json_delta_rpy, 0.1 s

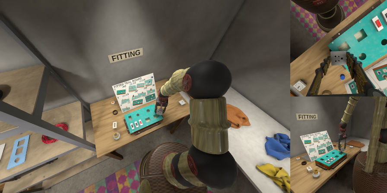R 464 17 105, 0 0 -100, 25 97 0, 54. Base. Camera 47 186 908, 59 -5 -80, -8 -100 0

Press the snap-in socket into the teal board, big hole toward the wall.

{"arm": {"position": {"x": -3.0, "y": 6.6, "z": 0.1}, "rotation": {"roll": -0.2, "pitch": 0.0, "yaw": -4.2}, "grip": 0.31}}
